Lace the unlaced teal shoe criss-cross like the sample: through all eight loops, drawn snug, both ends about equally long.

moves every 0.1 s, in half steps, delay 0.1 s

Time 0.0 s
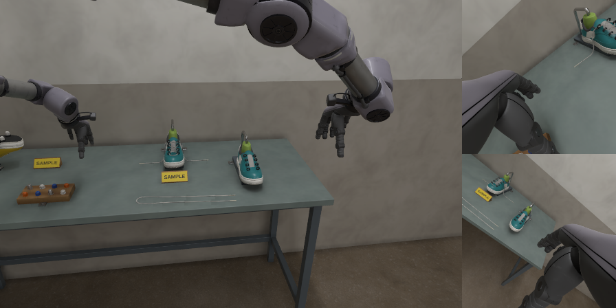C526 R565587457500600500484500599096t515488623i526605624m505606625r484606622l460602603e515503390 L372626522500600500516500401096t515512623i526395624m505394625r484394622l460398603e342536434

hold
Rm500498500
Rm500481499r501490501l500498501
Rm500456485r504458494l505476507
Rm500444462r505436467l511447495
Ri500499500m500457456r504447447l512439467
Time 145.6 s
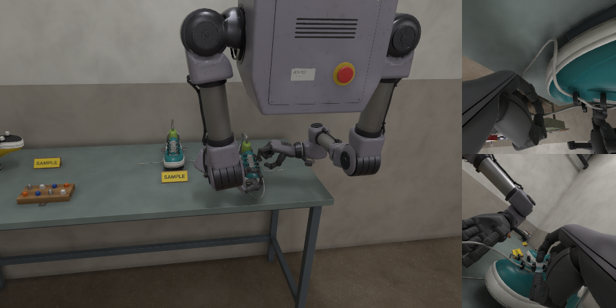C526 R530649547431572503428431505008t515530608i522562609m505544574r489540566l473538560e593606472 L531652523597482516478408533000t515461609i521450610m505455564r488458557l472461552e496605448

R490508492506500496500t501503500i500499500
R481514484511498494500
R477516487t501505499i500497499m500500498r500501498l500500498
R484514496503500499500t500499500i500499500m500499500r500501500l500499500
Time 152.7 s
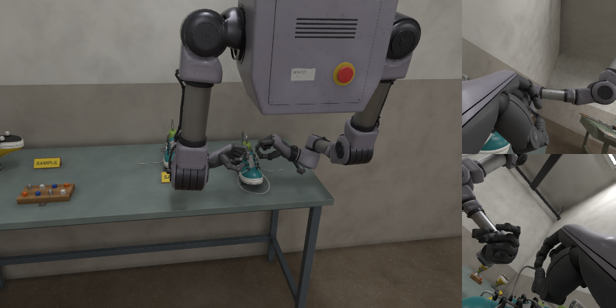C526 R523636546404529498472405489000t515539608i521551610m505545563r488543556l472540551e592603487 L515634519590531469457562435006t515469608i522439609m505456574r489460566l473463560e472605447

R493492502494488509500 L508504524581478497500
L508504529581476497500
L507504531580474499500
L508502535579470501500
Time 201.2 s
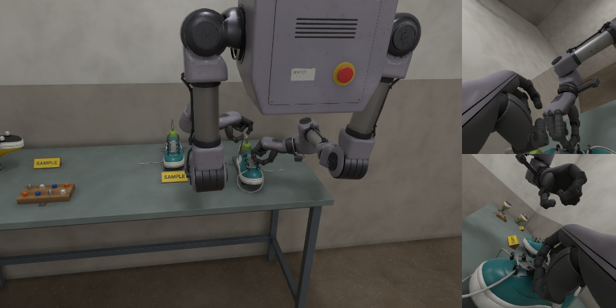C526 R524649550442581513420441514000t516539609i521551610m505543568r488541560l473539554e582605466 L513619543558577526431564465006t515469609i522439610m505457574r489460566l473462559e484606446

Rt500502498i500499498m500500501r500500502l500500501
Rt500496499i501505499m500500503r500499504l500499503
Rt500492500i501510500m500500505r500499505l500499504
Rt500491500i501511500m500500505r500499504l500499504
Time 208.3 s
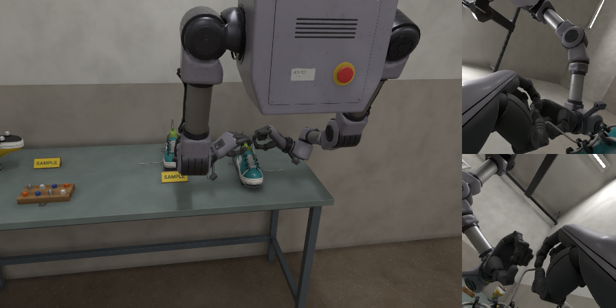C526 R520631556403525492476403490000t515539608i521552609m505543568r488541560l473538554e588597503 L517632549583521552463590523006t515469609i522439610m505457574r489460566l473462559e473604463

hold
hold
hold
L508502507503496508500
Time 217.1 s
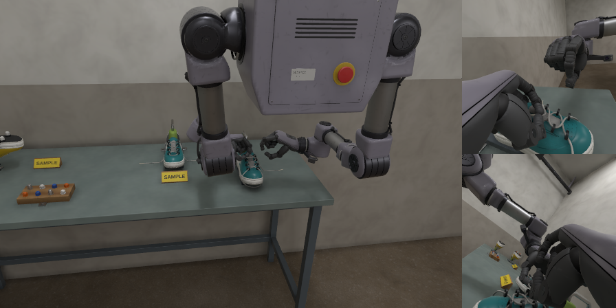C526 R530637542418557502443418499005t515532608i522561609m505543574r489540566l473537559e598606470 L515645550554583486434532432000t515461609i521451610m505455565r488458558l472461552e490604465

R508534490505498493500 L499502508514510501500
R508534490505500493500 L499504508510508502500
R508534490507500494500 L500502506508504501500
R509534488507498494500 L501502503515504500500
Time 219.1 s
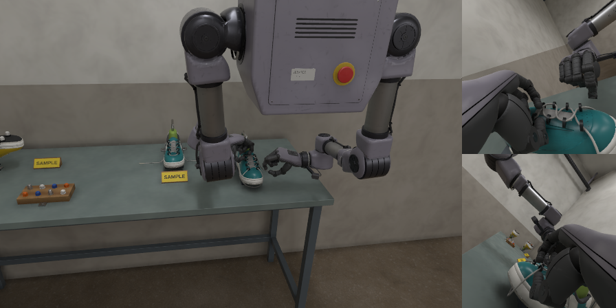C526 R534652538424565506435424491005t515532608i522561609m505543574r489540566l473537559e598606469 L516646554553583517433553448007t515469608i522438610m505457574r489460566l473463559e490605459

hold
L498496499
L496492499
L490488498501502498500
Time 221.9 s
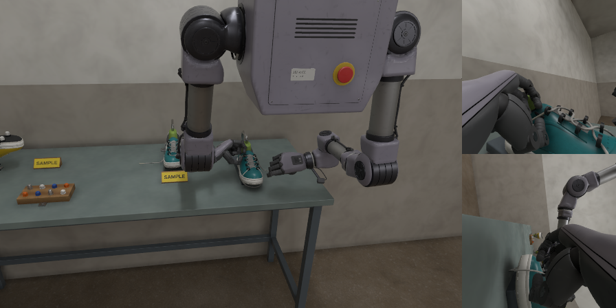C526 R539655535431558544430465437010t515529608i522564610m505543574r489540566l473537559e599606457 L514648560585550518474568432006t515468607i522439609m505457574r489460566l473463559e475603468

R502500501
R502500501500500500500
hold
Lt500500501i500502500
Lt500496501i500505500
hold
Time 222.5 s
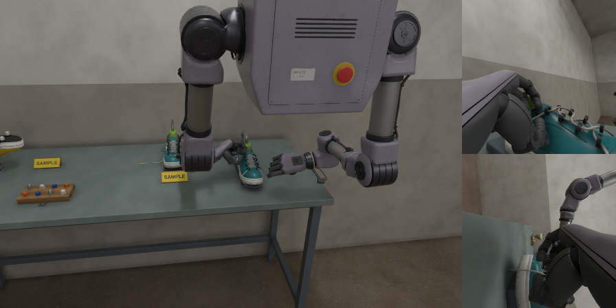C526 R539655535431558544431465437010t515529608i522564610m505543574r489540566l473537559e599606457 L514648560585550517474568432005t516468608i522440609m505457574r489460566l473463559e475603467

Li500505500
Lt500497501i500505500
Li500505500
Lt500498500i500505500
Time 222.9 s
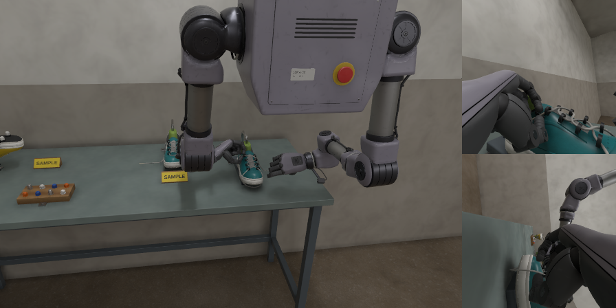C526 R539655535431558544431465437010t515529608i522564610m505543574r489540566l473537559e599606457 L514648560585550518474568432000t516464608i521447609m505457574r489460566l473463559e475603467

Lt500497500i500504500
hold
Lt500501500i500501500
Lt500498499i500503498m500500498r500500498l500500499
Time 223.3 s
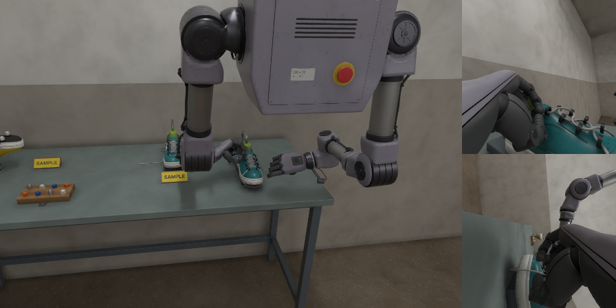C526 R539655535431558544431465437010t515529608i522564610m505543574r489540566l473537559e599606457 L514648560585550518474568432000t516462608i521450609m505457574r489460566l473463559e475603467

Lm500500497r500500497l500500498
Lt501496499i500503498m500500497
Li500504498m500500497r500500497l500500498
L504502500
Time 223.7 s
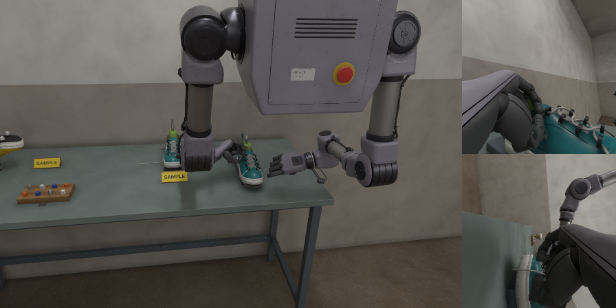C526 R539655535431558544431465437010t515529608i522564610m505543574r489540566l473537559e599606457 L514648560585550518474568432000t516462607i521450609m505456571r489460563l473463557e475603467

Lt501495498i500505497m500500497r500500497l500500498
hold
R500500500501502503500i500499500 Lt501494498i500506497m500500497r500499498l500500498
R489504500509506510500 Lt501493497i500507496m500500497r500499498l500499498
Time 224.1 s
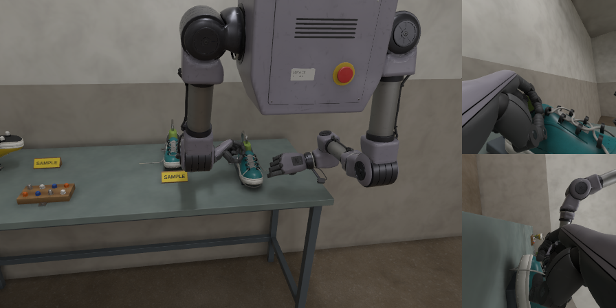C526 R539655535431557545431465437010t515529608i522564610m505543574r489540566l473537559e599606457 L514648560585550518474568432000t516462607i521450609m505456568r489460560l473463555e475603467

R479508498516510519500
R471512504517512522500t500501500 Lt501492497i499508495m500500497r500499498l500499498
R470514510514510518500
R473512513509506510500 Lt501495498i500505497m500499498r500499498l500499498
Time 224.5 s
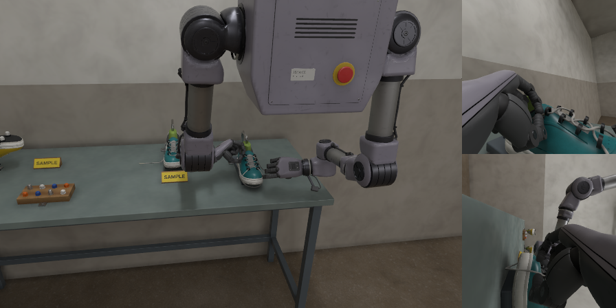C526 R533657536428542555431462438009t515529608i522563609m505543574r489540566l473537559e597606457 L514648560585550518474568432000t516462607i521450609m505456565r488458558l473461553e476603467

R483508511
R490506509 Lt501497499i500503498m500500501r500500501l500499500
R489506511i500503503 Li500504498m500500503r500501502l500500502
R489504511i500504504
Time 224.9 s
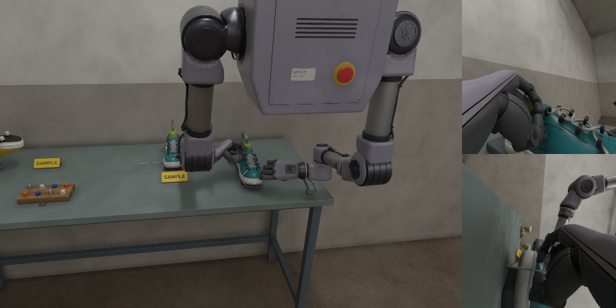C526 R531658537427540556431462438007t515530608i522560606m505543574r489540566l473537559e595606459 L514648560585550518474568432000t515462607i521450609m505456565r488458558l472461552e475603468

Ri500505505
Ri500506505 Lt501495498i500506497
Ri500507506 Lm500500499r500499499l500500499
R489500511t500502501i500504505
Rt500506500i500499503 Lt501493498i499508496m500500498l500499498
hold
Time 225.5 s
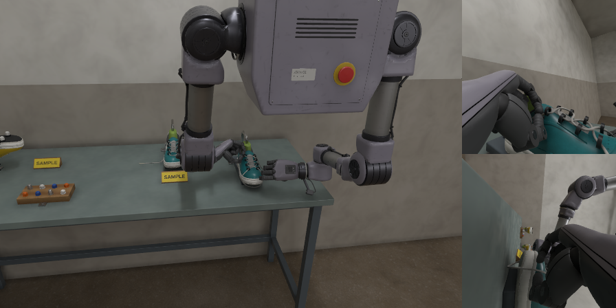C526 R531658537427540556432462438006t515531608i522560607m505543574r489540566l473537559e595606459 L514648560585550518474568432000t515462607i521450609m505456566r488458558l472461553e475603468

Rt500505500i500498503 Lt501492497m500499498r500499498
Rt500503500i500499503
Rt500502500i500499503
Rt500503500i500498503
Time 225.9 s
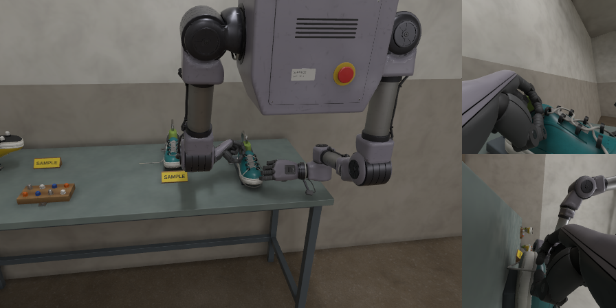C526 R531658537427540556432462438000t515537608i522556607m505543574r489540566l473537559e595606459 L514648560585550518474568432000t515461607i521450609m505455564r488457556l472460552e475603468

Rt500504500
Rt500504500i500498502
Rt500504500i500498502
Rt500503500i500498502
Ri500498502
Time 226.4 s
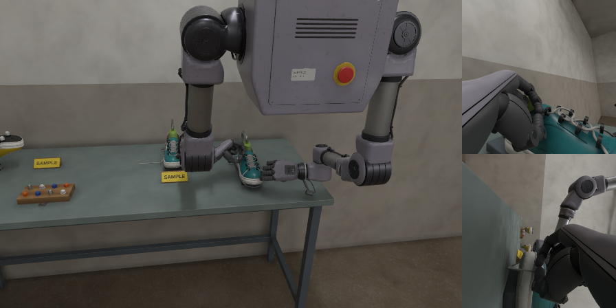C526 R531659536427540556432462438000t515541609i521552608m505543574r489540566l473537559e595606459 L514648560585550518474568432000t515461607i521450609m505455564r488457556l472460552e475603468

Ri500497502
Rt501503498i500500501
Rt501504498i500499500m500500497r500500498l500500498
R492498514499502502500r500500497
R496492509488508508500m500500497l500500497
R499488502474516516500m500500497r500500497
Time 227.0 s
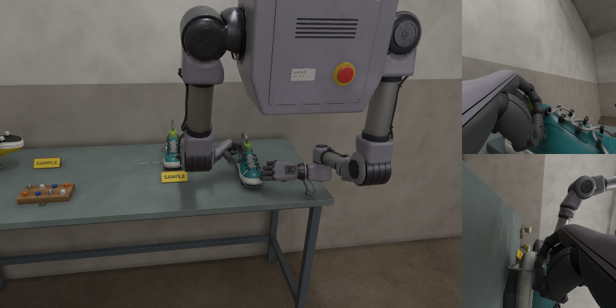C526 R531658537427540556431458440000t515542609i521552608m505543571r489540563l473538557e595606459 L514648560585550518474568432000t515461607i521450609m505455564r488457556l472460552e475603468

R500484496467520519500r500501498l500501498
R501486492466520521500r500501498
R500486489465520523500m500500499
R499488487466518521500
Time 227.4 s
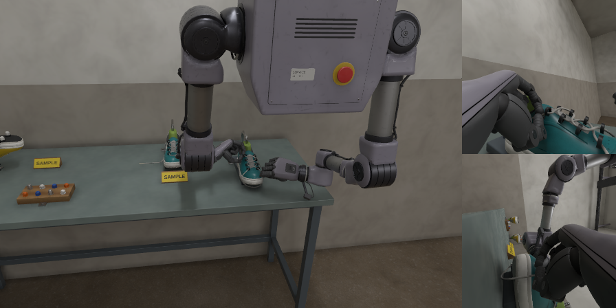C526 R531656535429543556433436463000t515542609i521552609m505543569r488541561l473538555e597605454 L514648560585550518474568432000t515462607i521450609m505455564r488457556l472460552e475603467

R494488487466518521500
R491486490468518522500
R488488491466518521500
R488488493467518519500
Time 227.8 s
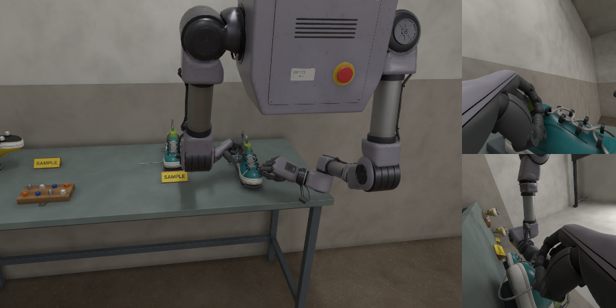C526 R529653533429546554441420490000t515542609i521552609m505543568r488541561l473538555e596604448 L514648560585550518474568432000t515462607i521450609m505455564r488457556l472460552e475603467

R486490497469518520500
R487490501468518522500i500499499
R486492503466520521500
R485492505466520521500
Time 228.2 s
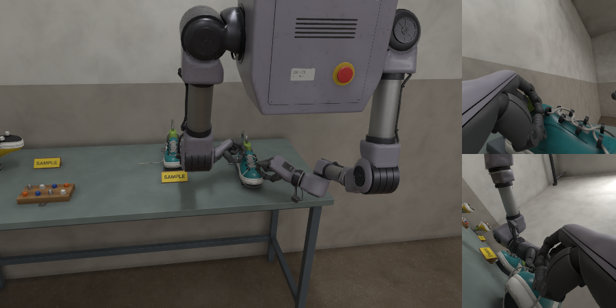C526 R526651533429548552454413518000t515542609i521552609m505543568r488541561l473538555e592603443 L514648560585550518474568432000t515462607i521450609m505455564r488457556l472460552e475603467

R484494507467518519500
R485492511469518520500
R486494514469518520500
R486496514469518520500
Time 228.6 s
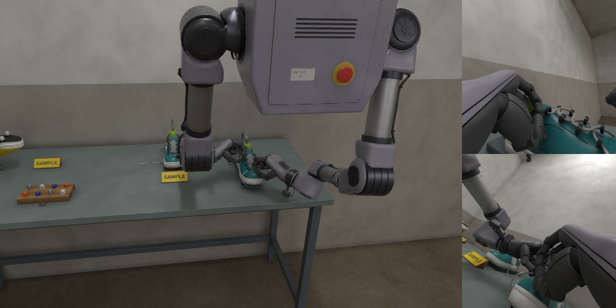C526 R522650535428550549471415544000t515543609i521553609m505543568r488541561l473538555e586602439 L514648560585550518474568432000t515462607i521450609m505455564r488457556l472460552e475603467

R492498510480510512500t500502498
R497500503494504504500
R501500503i500499500 Lt502493497i499509494m500500499l500500499
R502500501t501502499
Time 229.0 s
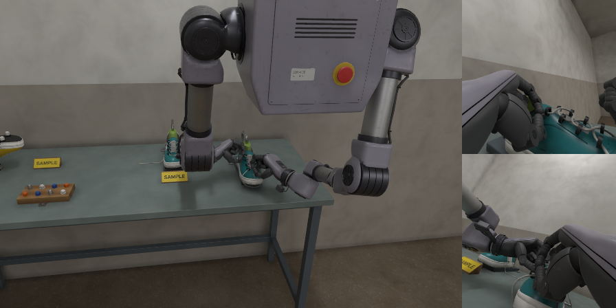C526 R520649536428550548479418553000t515542608i521552609m505543568r488541561l473538555e584601438 L514648560585550518474568432000t515462608i521450609m505455563r488457556l472460552e475603467

hold
hold
R503500499
hold
Ri500499499
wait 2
R512502496516488491500t501501499i500500499
R522504494533476483500t500495500i500504501m500500503r500499502l500500502
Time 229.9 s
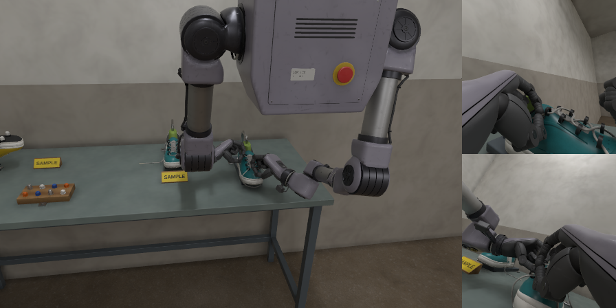C526 R521649536428550548478417552000t515542608i521553608m505543568r488541561l473538555e586602439 L514648560585550518474568432000t515462608i521450609m505455563r488457556l472460551e476603467

R528504494540472479500t500489501i501509501m500500505r500499505l500499504
R526504493540472479500t500488500i501509501m500500506r500499505
R524506492540472479500t500489502
R524504494541470477500t500496500l500500501
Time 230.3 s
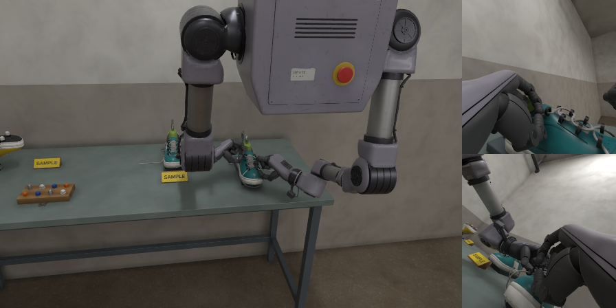C526 R526650534426547548457412520005t515532608i522561609m505543574r489540565l473538559e594604446 L514648560585550518474568432000t515462607i521450609m505455563r488457556l472460551e476603467

R523504496538470479500
R523504496540472479500
R522506498540472479500
R520508499540472479500
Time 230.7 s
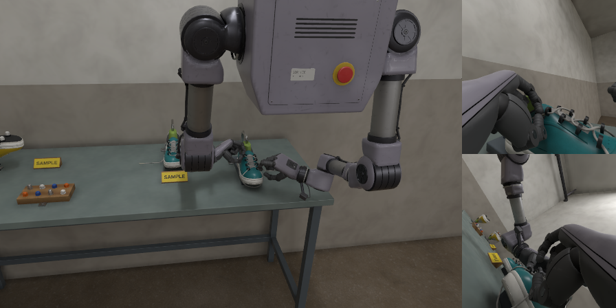C526 R530651533423544546443420483008t515530609i522563609m505543575r489540566l473538559e599605453 L514648560585550518474568432000t515462607i521450609m505455563r488457556l472460551e475603467

R518508503538472479500
R515508506538472479500
R513508510541470477500
R508512512538472479500
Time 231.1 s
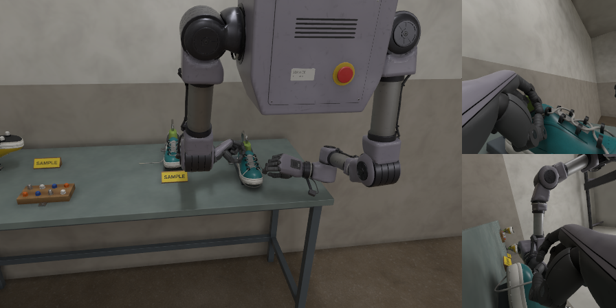C526 R534653534421544543439439449008t515530609i522563609m505543575r489540566l473538559e600606460 L514648560585550518474568432000t515462607i521450609m505455563r488457556l472460551e475603467

R498516516533476481500
R485518518525482486500
R482516514514490492500
R483510511506496496500
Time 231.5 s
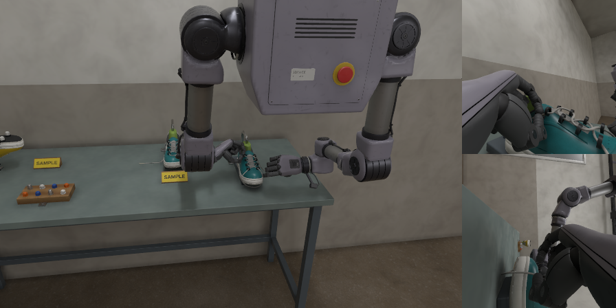C526 R532656537419543540443460428008t515530609i522563609m505543575r489540566l473538559e595606467 L514648560585550518474568432000t515462607i521450609m505455563r488457556l472460551e476603467

R491508505
R492504503
R494504504
Ri500502503
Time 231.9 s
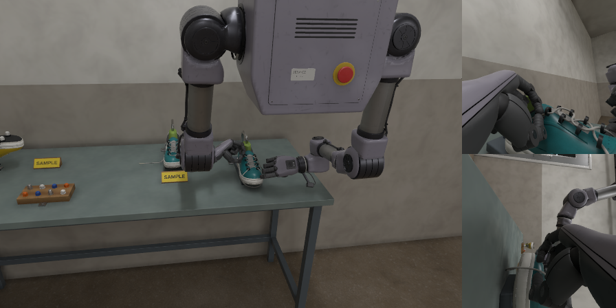C526 R530657537419544539444462427007t515530609i522561607m505543575r489540566l473538559e594606469 L514648560585550518474568432000t515462607i521450609m505455563r488457556l472460551e475603467

Ri500503503
hold
Ri500504504
R490502505499502502500
R486502508499504502500
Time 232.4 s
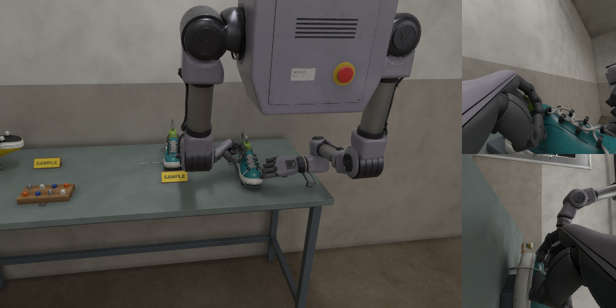C526 R531657537419544539444461427007t515530609i522561608m505543575r489540566l473538559e594606469 L514648560585550518474568432000t515462607i521450609m505455563r488457556l472460551e475603468

Ri500505505
Lt502496499i499505497m500500501
Ri500506505 Lt502498500i500504498m500501503r500501502l500501502
Lm500501504r500502503l500501503
Rt500502500i500503504
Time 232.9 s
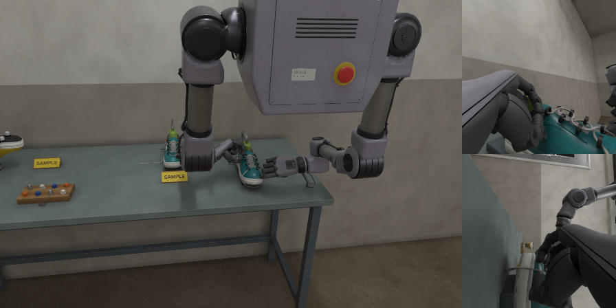C526 R531657537419544539444461427007t515530609i522561608m505543575r489540566l473538559e594606469 L514648560585550518474568432000t515462607i521450609m505455564r488457557l472460552e475603468

Rt500506500i500498503 Lt502496499i499505497
Ri500497502
Ri500497502 Lt502495498i499506496m500500499
Rt500503500i500498502
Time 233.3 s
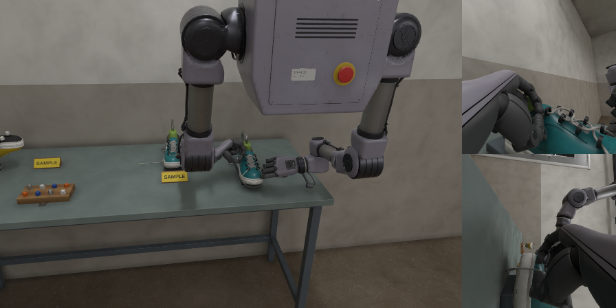C526 R530658537419544539444461427000t515535609i522557607m505543575r489540566l473538559e594606469 L514648560585550518474568432000t516462607i521450609m505456567r488459559l473461554e475603468

Ri500498502 Lt502493498i499508495m500500498r500499499l500500499
Rt500503500i500498502
Rt500504500i500498502 Lt502492497i499509494m500500498r500499498l500499498
Rt500504500i500498502
Rt500505500i500498502
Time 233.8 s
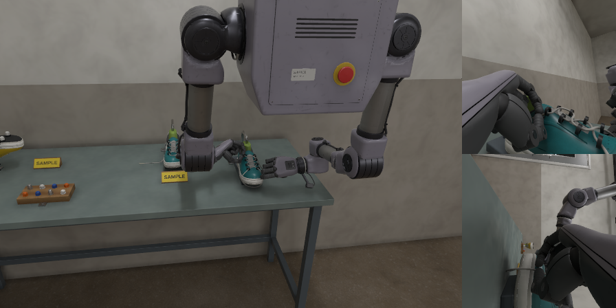C526 R530658537419544539444461427000t515540609i521553608m505543575r489540566l473538559e593606469 L514648560585550518474568432000t515462607i521450609m505456564r488458557l472460552e475603468

Rt500504500i500498502
Rt500505499i500497501
Rt500505499
Rt500506499i499496500
hold
R489498511497504501500
R487496510486506503500
R486492508474508507500
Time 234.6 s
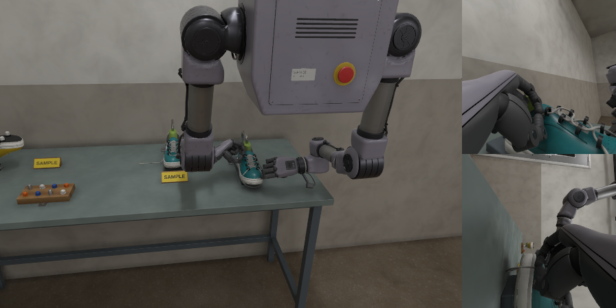C526 R530658537419545539443459429000t515543610i521552609m505543575r489540566l473538559e594606469 L514648560585550518474568432000t515462607i521450609m505456564r488458557l472460552e475603468

R486488508468510509500i500496499
R486486508466512510500i500495499
R488488504466512510500
R489488500467510508500t503506497i500497498m500500499
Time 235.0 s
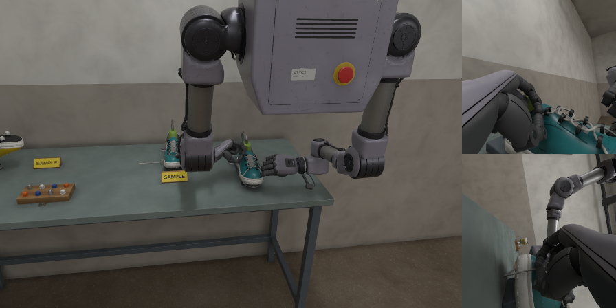C526 R530656537419548533442442443000t513542610i521550610m505543575r489540566l473538559e595606469 L514648560585550518474568432000t515462607i521450609m505456564r488458557l472460552e475603467

R490492498467510508500t503511494i499493495m500500497r500500497l500500497
R493496497467510508500t504514492i499490493
R496496499468508509500m500500497r500500497
R497496497469508507500m500500497r500500497l500500498
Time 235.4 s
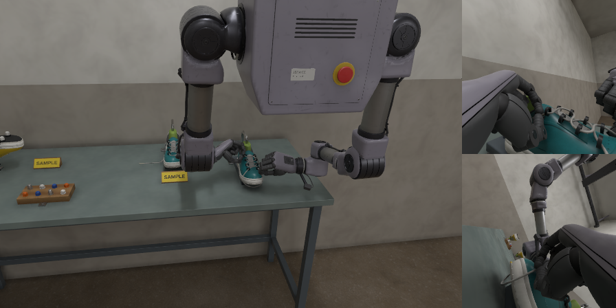C526 R528654537418551527442427463000t513545609i521550610m505543572r489540563l473538557e595606468 L514648560585550518474568432000t515462607i521450609m505456564r488458557l472460552e476603467

R497496497469508507500t504510495i499492495m500500497l500500498
R497496497469508507500m500500497r500500497l500500498
R499496497469508507500t504510494i499491494m500500497r500501497l500500498
R499498497472508506500t504511493i499490493m500500497l500501498
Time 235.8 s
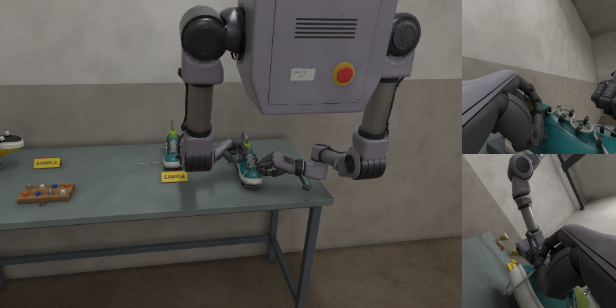C526 R527653536417552520445418484000t512546609i521550610m505544568r489540560l473538555e595606467 L514648560585550518474568432000t515462607i521450609m505456564r488458557l472460552e476603467

R501498498483504504500m500500497r500501497l500501498
R500498500495502502500t505511494m500500497r500501498l500501498
Ri499491494m500500497r500501498l500501498
Rm500501498r500501499
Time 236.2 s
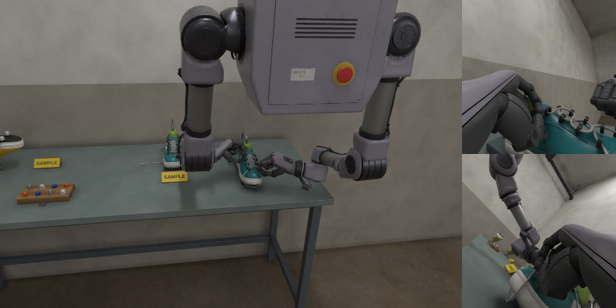C526 R527653536416551517447415495000t512546608i521549609m505544565r488542557l473539552e595606466 L514648560585550518474568432000t515462607i521450609m505456564r488458557l472460552e476603467

Rr500501499l500501499
Rm500501499
hold
Rl500501500
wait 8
R501500498493510502500
R500498496486520503500
